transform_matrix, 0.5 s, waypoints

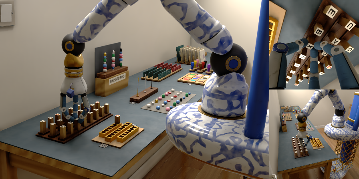R 515 190 54, 0 0 -100, 100 0 0, 11, tips 0 -24 147, 7 4 146, -7 4 146. Base. Camera -155 1070 482, 43 -86 -28, -89 -46 4
matrix: -0.003 1.000 0.000 0.515 1.000 0.003 0.002 0.190 0.002 0.000 -1.000 0.054; gripper: 0.011; thumb: 0.000 -0.024 0.147; index: 0.007 0.004 0.146; middle: -0.007 0.004 0.146
base: 0.000 0.000 0.000

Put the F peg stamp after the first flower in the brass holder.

matrix: -0.003 1.000 0.000 0.512 1.000 0.003 0.002 0.187 0.002 0.000 -1.000 0.087; gripper: 0.000; thumb: 0.000 -0.021 0.146; index: 0.006 0.004 0.145; middle: -0.006 0.003 0.145
